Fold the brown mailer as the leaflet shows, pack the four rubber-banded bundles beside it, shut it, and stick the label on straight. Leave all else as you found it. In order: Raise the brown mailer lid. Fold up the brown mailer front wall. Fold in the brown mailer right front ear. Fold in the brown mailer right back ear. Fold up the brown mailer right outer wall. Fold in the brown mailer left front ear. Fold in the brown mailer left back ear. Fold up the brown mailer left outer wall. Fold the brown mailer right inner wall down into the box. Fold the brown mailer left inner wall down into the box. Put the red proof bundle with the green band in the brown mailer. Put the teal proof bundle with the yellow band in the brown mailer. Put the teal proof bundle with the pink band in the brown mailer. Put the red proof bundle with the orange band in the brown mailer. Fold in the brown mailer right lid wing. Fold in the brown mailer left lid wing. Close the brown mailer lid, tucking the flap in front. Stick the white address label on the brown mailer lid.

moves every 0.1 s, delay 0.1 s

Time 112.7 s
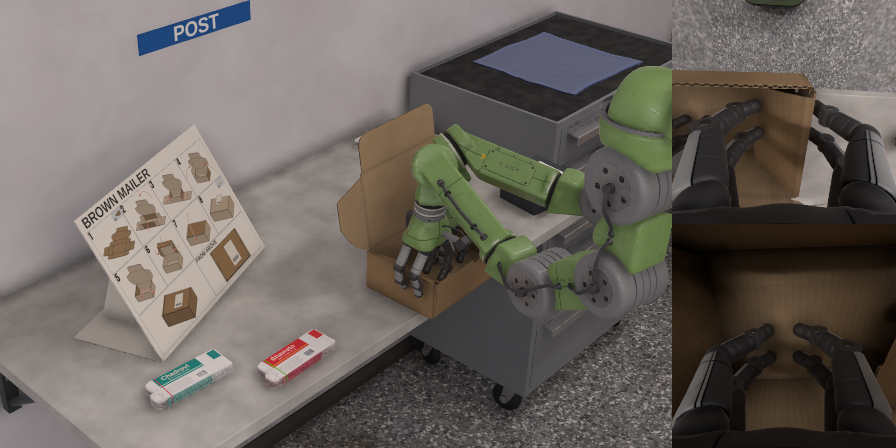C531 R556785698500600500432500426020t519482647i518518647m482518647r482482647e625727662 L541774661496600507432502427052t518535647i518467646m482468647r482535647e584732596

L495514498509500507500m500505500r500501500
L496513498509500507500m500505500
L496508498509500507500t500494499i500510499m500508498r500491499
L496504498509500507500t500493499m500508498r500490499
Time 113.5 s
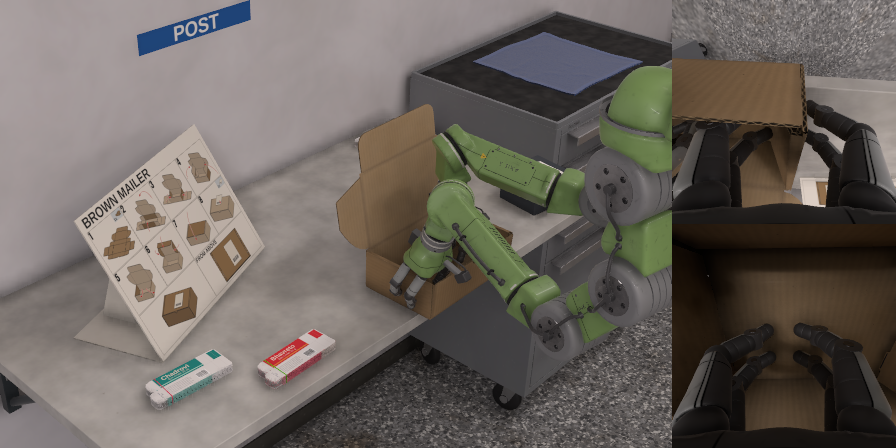C531 R557784697500600500432500426022t519481647i518519647m482519647r482481647e625727662 L537780661479593531430509429036t518527646i518475646m482480645r482525646e593742582

R487454487500499501500i500499500m500499500r500500499 L497500497506500505500t500493499i500511498m500509498r500491498
R484457483499500501500m500499499r500502499 L498500497t500492498i500511497m500510497r500489497
R477465479497500502500 L499500497t500492498i500510497m500510497r500489497
R469474476495500504500 L499500498t500492498i500511497m500511497r500488497
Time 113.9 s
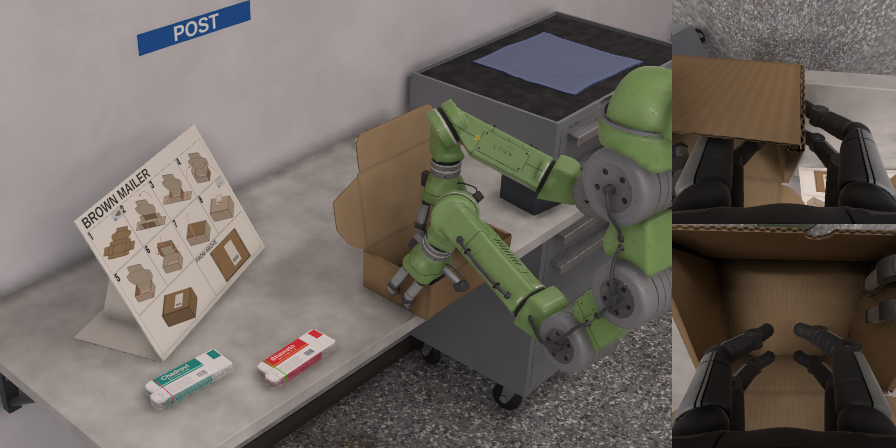C531 R550768692499600499432499426021t519481647i518519647m482518647r482481647e621722661 L535780660475589537430509429025t518522645i518482645m482485644r482521645e596744577

R464481473494500505500 Lt500491497i500512496m500512496r500487496
R463484472494500505500 Lt500491497i500513496m500514495r500487496
R464488471495500505500 Lt500490497i500514495m500514494r500485495
R468494471496500504500 Li500515495m500515494r500484495
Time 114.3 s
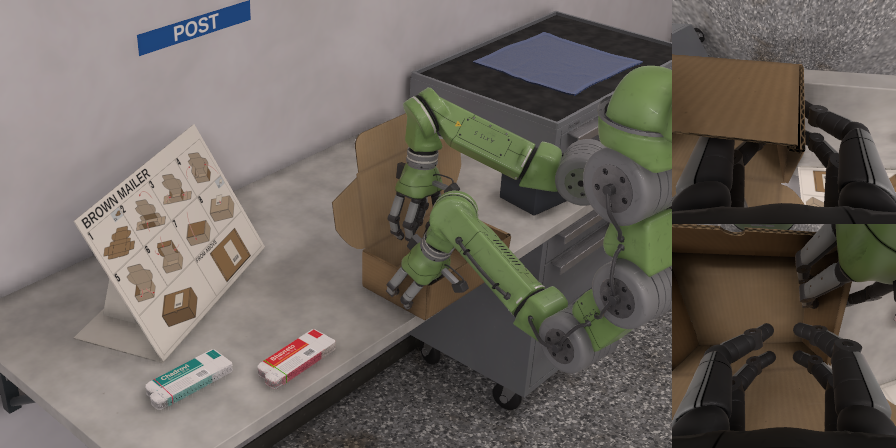C531 R535760680493599491433489427021t519481647i518519647m482518646r482482647e612715660 L534780660475589537430510429022t518521645i518483645m482486645r482520645e596744577

R472501473498500503500 Lt500489496i500516494m500516493r500483494
R477505475 Lt500488496i500517493m500518492r500482493
R487505484 Lt500487495i500518492r500481492
Lt500486495i500519492m500520491r500479492
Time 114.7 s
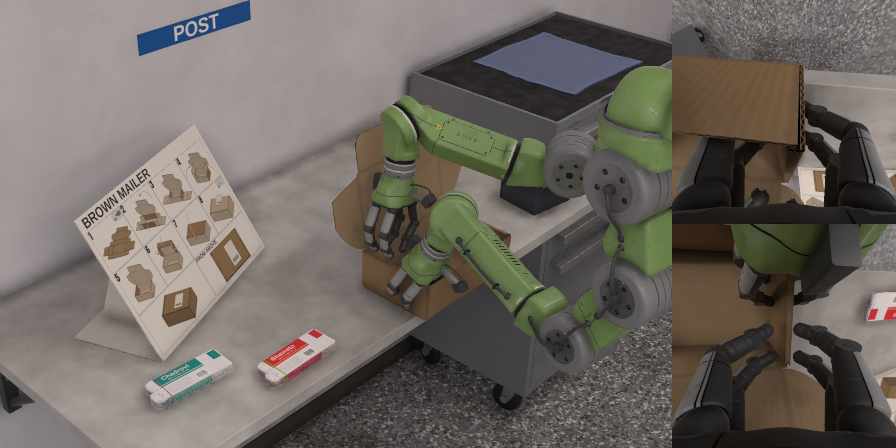C531 R524761669491599489433485427021t519481647i518519647m482518646r482482647e604709656 L534780660475589537430510429022t518521645i518483645m482487644r482519645e596744577

Lt500485494i500520491m500521490r500478491
Li500521490m500522489r500477490
Lt500484494i500522490m500523489r500476490
Lt500483493i500523489m500524488r500475489
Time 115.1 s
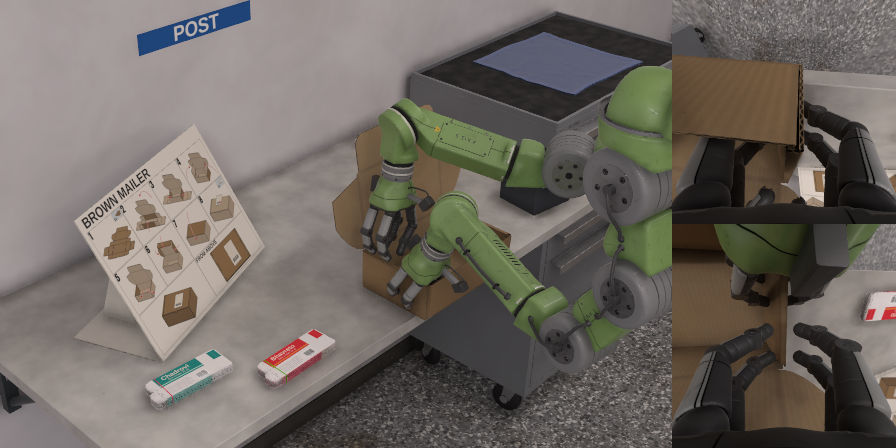C531 R523761669490599489433485427021t519481647i518519647m482518646r482482647e604708656 L535780660475589537430510429020t518520645i518484644m482487644r482519645e596744577

hold
Lt500484493i500520491m500524488r500475488
hold
R501500500t500505500i500494499m500495500r500505500 Lt500487494m500522488r500478488
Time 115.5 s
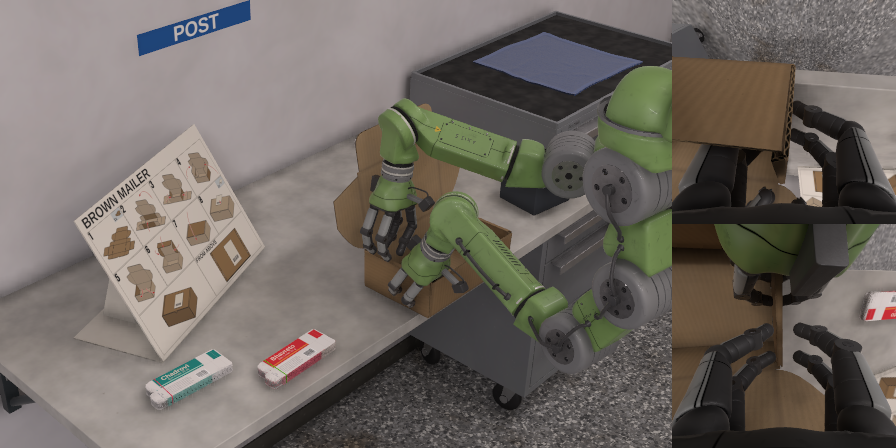C531 R523761669490599489433485427021t519481647i518519647m482518646r482482647e604708656 L534781660474589537430509429004t519514643i518493641m482493642r482513643e596744577

R499502500500501500500 L501499500i500515493m500523487r500477488
R498503500500502500500t500505500i500494500r500505500 Lt500491496i500509496m500518491r500482491
R499504500t500505500i500495500m500495500r500505500 Lt500489495i500511495m500519490r500480490
R498503500500502501500t500505500i500495500m500495500r500505500 Lt500487494i500514493m500523487r500477488
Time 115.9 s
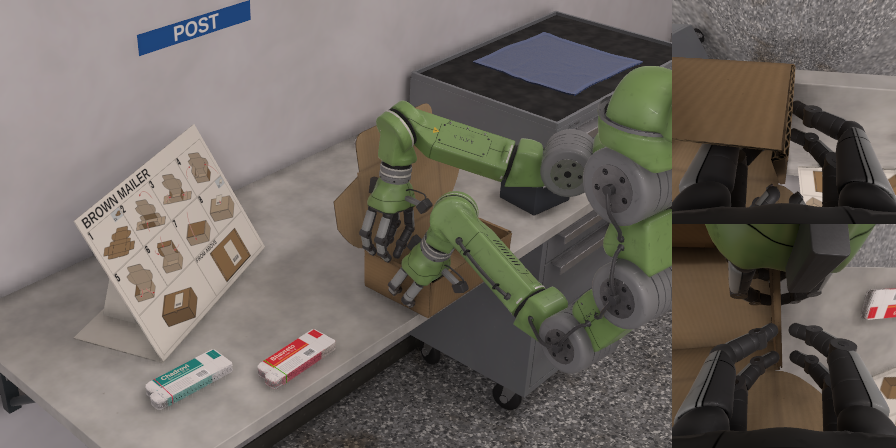C531 R522762669490599489432485428010t519487647i518513647m482514646r482487647e603708656 L534781660475589537430509429005t519514643i518493642m482493642r482513643e596744577

R499503500t500505500i500495500m500495500r500505500 Lt500484492i500518490m500526484r500473485
R499505500500501500500t500505500i500495500m500495500r500505500
R501509500500501500500t500505500i500495500m500495500r500505500
R501509500t500501501i500498500m500497500r500502500 Lr500474485
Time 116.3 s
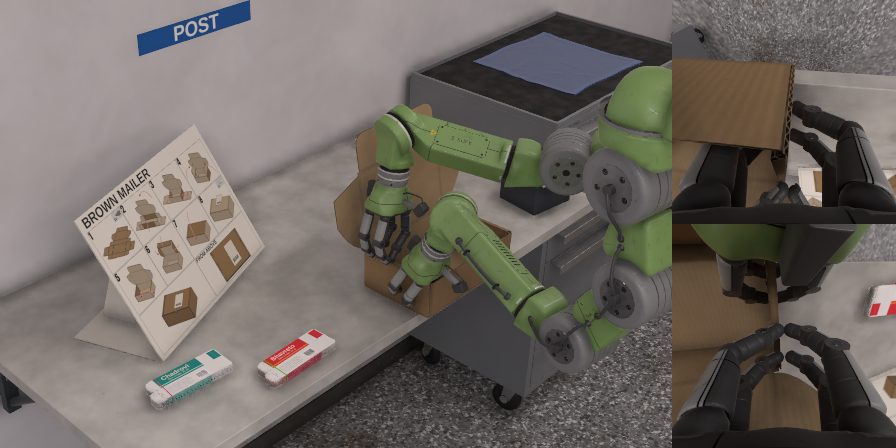C531 R521764669490599489431485429000t519494646i518508647m482508647r482493647e602707656 L534781660475589537430509429004t519513643i518493642m482493642r482512643e596744577

R503508500t500509496i500483492m500485493r500514493
Rt500519489i500468481m500470482r500527483
Rt500525483i500459471m500461472r500536474
Ri500460471m500462473 Lt500490496i500510496m500519490r500481490
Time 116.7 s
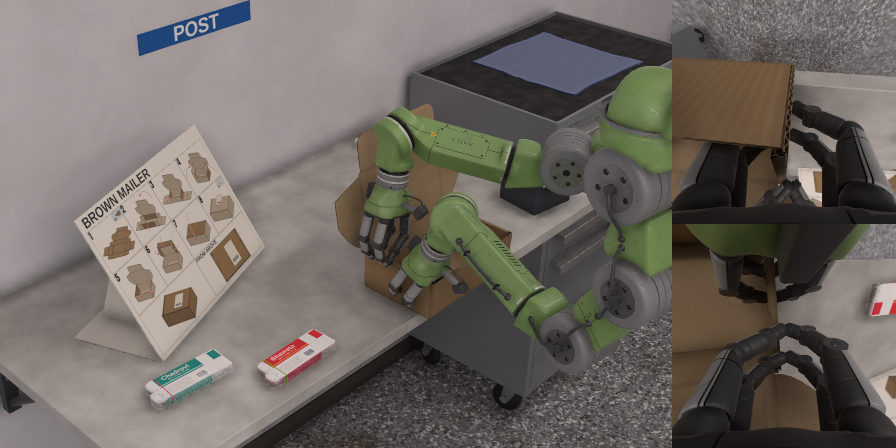C531 R521765669489599489431485430000t519498645i518507647m482507647r482497645e602707656 L535781660474589537430509429004t519513643i518493642m482493642r482512643e596744577

Rr500533476 Lt500495498i500505498m500510496r500490496
R503505500t499523485 Lt500499500i500501500m500501500r500499500
Lt500501500i500500499m500499500r500501500
R503506500 Lt500501499i500499499
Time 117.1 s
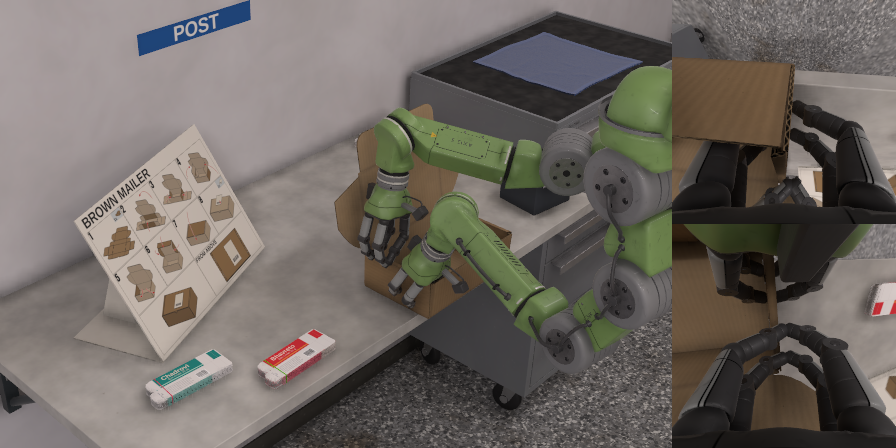C531 R521766669489599489431484430000t519498645i518507647m482507647r482498644e602707656 L535781660474589537430509429007t519515644i518492643m482492643r482514644e596744577

Lt500502499i500499499m500499499r500501499
R503506500 Lt500502500i500498500m500498500r500502500
R503506500 Lt500507501i500488502m500488501r500508501
R503507500 Lt500508503i500485504m500484503r500509503
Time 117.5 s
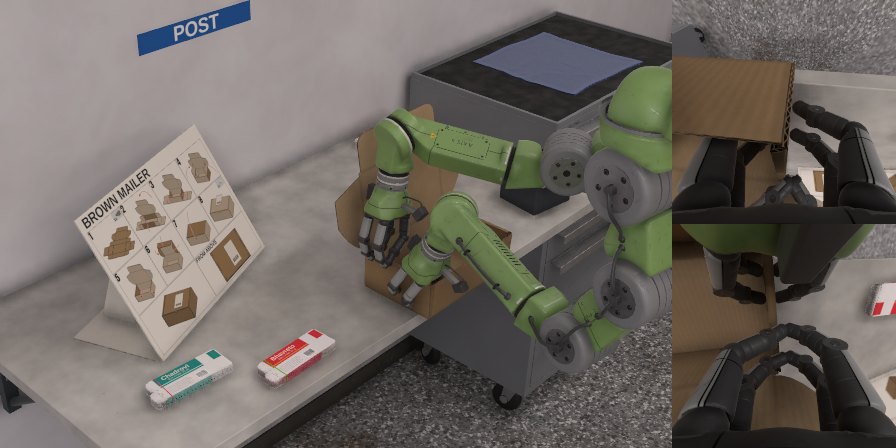C531 R521766669489599489431484430000t518498645i518507647m482507647r482498644e602707656 L535780660474589537430510429012t519517643i518489642m482489643r482516644e596744577

Rr500532477 Lm500488503
Lt500504502r500505502
R504501500 Li500497501m500498501
R504489500 Li500498500
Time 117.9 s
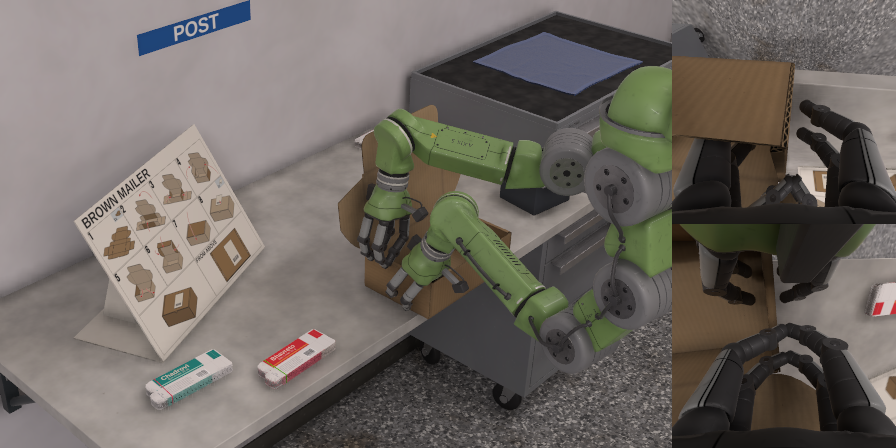C531 R521766669489599489431484430000t518498645i518507647m482507647r482498644e602707656 L535780660475589537430510429033t519525646i518476646m482475646r482524646e596744577

R503483500t500523485 Li500498500m500499500r500501500
R501485500
hold
hold
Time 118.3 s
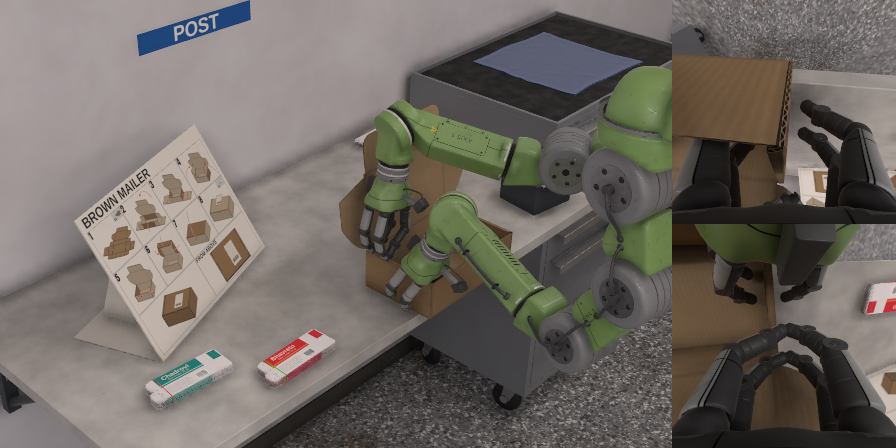C531 R521762669489599489431485430000t518498645i518507647m482507646r482498644e602707656 L534781660475589537430510429036t519525646i518474646m482474646r482525647e596744577

hold
hold
R517494511500499500500
R532488521501498499500t500517489i500468479m500469480r500526483
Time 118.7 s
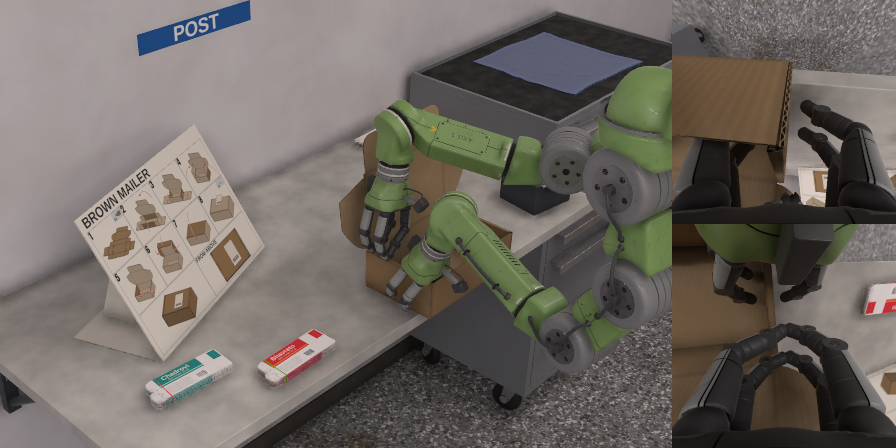C531 R521761669489599489431485429000t518498645i518507647m482507646r482498644e602706656 L534781660475589537430510429036t519525646i518474646m482474646r482526647e596744577

R540490527502499498500t500510494i500477487m500479488r500517491
R540494529504500496500t500503497i500487493m500489494r500507496
R540498530505500494500t500498500i500496498m500497498r500499500
R538499529506500493500m500497498
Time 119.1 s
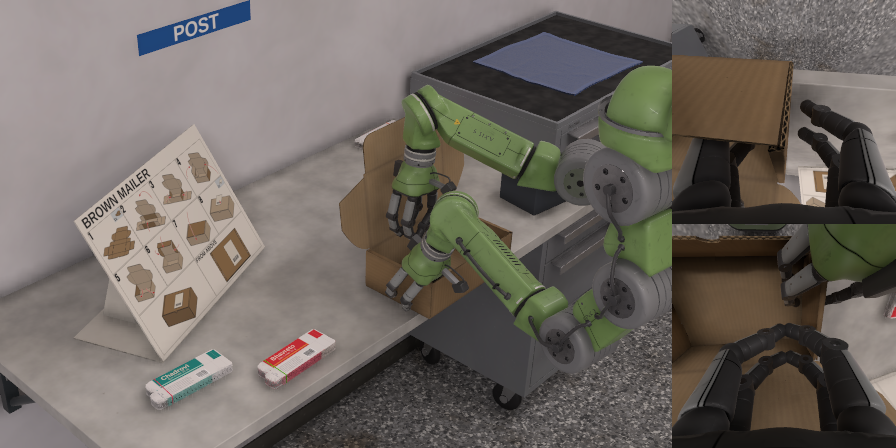C531 R537758681493599493431490428000t519495645i518506647m482507646r482496645e611714659 L535780660475589537430510429036t519525646i518474646m482474646r482526647e596744577

R537499529506500493500m500497498 L500495500500501500500
R538499530506500493500t500501499 L501490500
R539499530507500493500 L501485500500501500500
R540500530507500493500 L502482499
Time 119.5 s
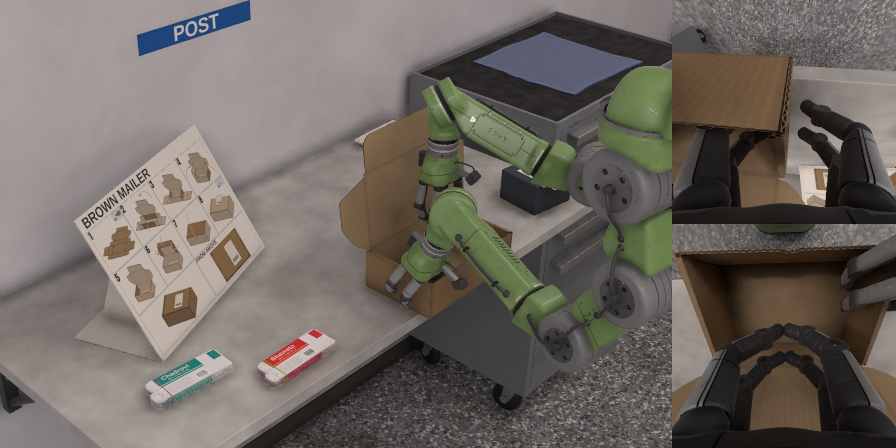C531 R552758693501600501431502428000t519493645i518507647m482508646r482494645e618717661 L535778660475589538429510430036t519525646i518474646m482474646r482526647e596744577

R539500529506500494500r500502499 L502477499498501499500
R538502529506500494500 L503472498494501497500
R534510529504500495500 L504464498489500494500
R529518526503500497500t500498501i500501501m500500501r500498501 L505461497487499492500
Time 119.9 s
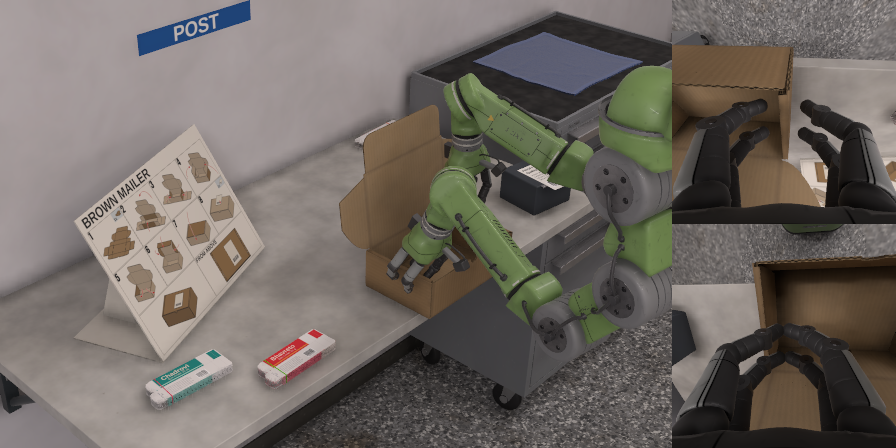C531 R567759706509599510432513428000t519493645i518506647m482508646r482494645e625718663 L535768659478592533428508431036t519525646i518474646m482474646r482526647e593741581

R518521516 L504472498491498494500
R508518506t500499501m500499501r500499501
R502511500t500501500i500499500
R502510498500500499500i500501501r500501500
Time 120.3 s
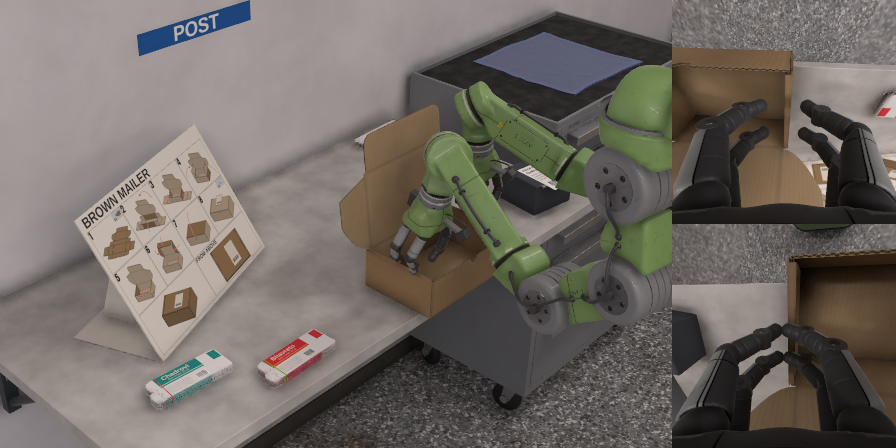C531 R573765712510599512432515428000t519491646i518505646m482506646r482492647e630723664 L537759658484596523430505429036t519525646i518474646m482474646r482526647e588734588

R502510499t500502500m500501501
R503511499t500500499i500500499m500500499r500503498
R503511500t500501498i500500499m500500499r500504497
R503509500
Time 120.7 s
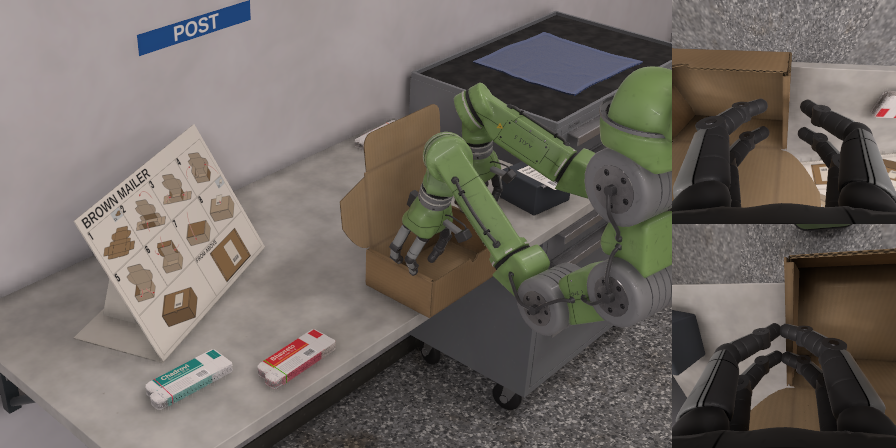C531 R573765712510599512432515428000t519490646i518502644m482503644r482491647e629723664 L537759658484596523430506429036t519525646i518474646m482474646r482526647e588734589

R503496499i500501502
R503484499m500501502
R501483500
R501490499t500511495i500486492m500485493r500517492
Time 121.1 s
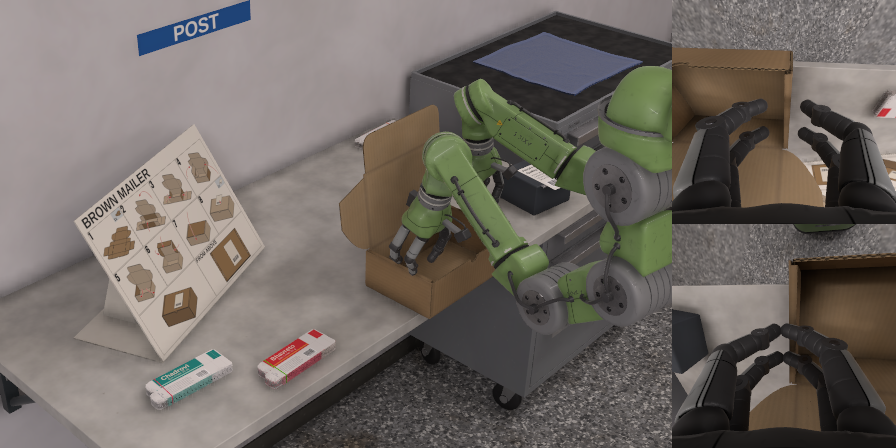C531 R573762712511599511432516428000t519490645i518504645m482506645r482492645e630722664 L536760659484596523430505429036t519525646i518474646m482474646r482526647e588734589

Rt500521489i500473482m500472482r500529482
Rt500522487i500471479m500470479r500531479
Rt500515492i500480488m500479487r500522487
Rt500507496i500489494m500489494r500512494
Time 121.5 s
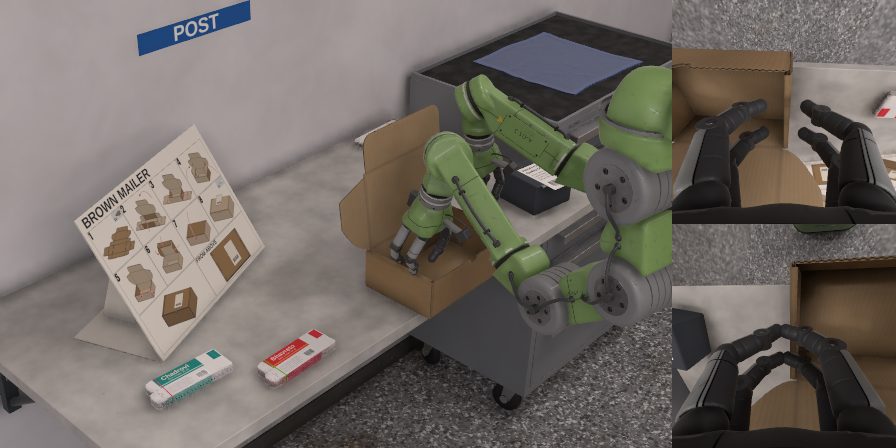C531 R574761712511599511432516428000t519493644i518502644m482504644r482495644e629720665 L537759658484596523430505429036t519525646i518474646m482474646r482526647e588734589

R507495501500501500500t500502498i500495497m500494496r500506496 L496499497498506501500t500506500i500495500m500494500r500506500
R518487505499504501500t500484502i500516503m500515502r500485502 L489497491495516503500t500512500i500489500m500488500r500512500
R529486513499507503500t500463502i500541504m500539503r500462503 L483496487493524504500t500516500i500484500m500484500r500516500
R535493525498509504500t500460501i500547502m500546502r500455502 L482496486492526504500t500517500i500483500m500483500r500518500
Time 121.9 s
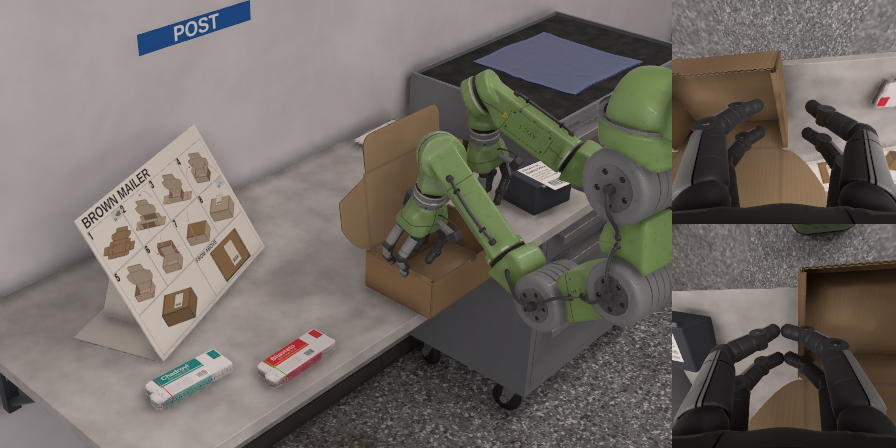C531 R578758713510599510429514431009t519484646i518509646m482511645r482488645e631720665 L533759656485597521420501439051t519534646i518467646m482467647r482533647e587733589

R538500534498511504500i500534500m500534500r500467500 L481496486492526505500
R538502539497512504500t500490499m500516498 L480496486492526505500i500493500m500493500r500507500
R538503538498512504500i500505499m500504499r500496499 L485497489493521504500
R538503537498512505500 L493498494496511502500
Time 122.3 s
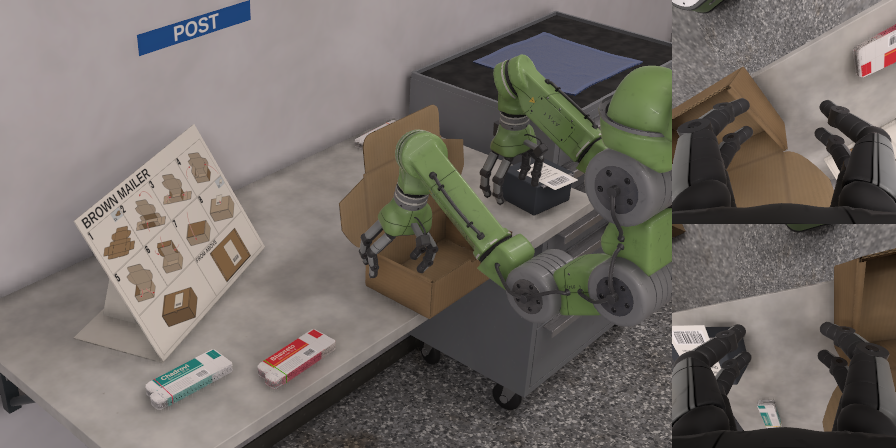C531 R593758727505600505419507442083t519450646i518549647m482551647r482450647e639721670 L525757650486598516404490473079t519548646i518453646m482453647r482547647e583729589

R538502537498512505500t500501500i500499499m500499500r500501500
R539502537498512505500i500499500r500501500
R530501528499510503500m500499500 L501499499
R516501514m500499500r500501500
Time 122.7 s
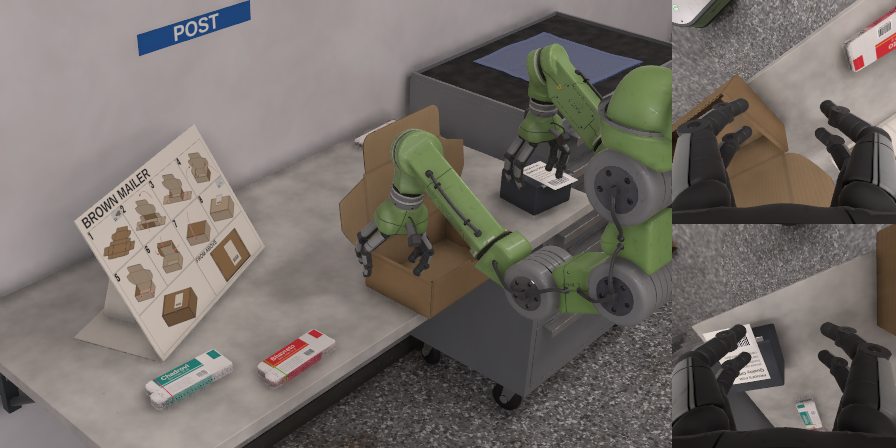C531 R608759743499600502410500457082t519451646i518549647m482550647r482450646e646722679 L524757650486598514403489479079t519548646i518452646m482453647r482548647e582727590

Rt500501501m500499500r500501500
Rm500499500
Ri500499499m500498500r500501500
Ri500499500r500501500
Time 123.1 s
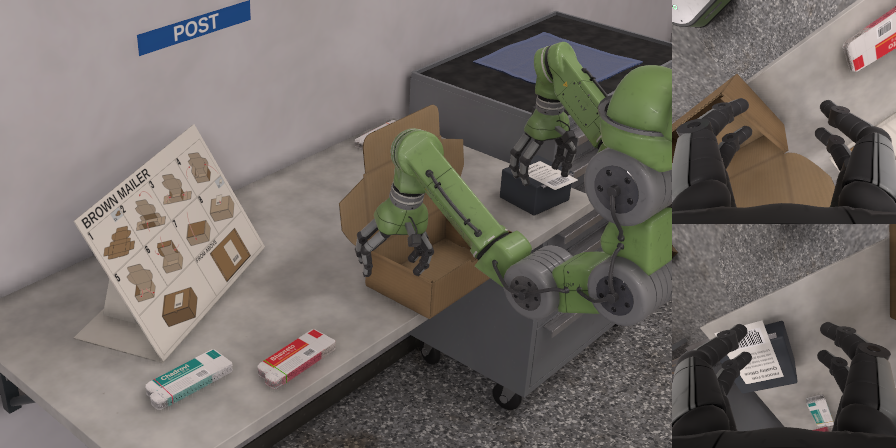C531 R610760745499600502409499460081t519451647i518549647m482549647r482451646e648722681 L524757650486598514403489479079t519548646i518452646m482453647r482548647e582727590

Rm500499500
R500498498
hold
R500499498
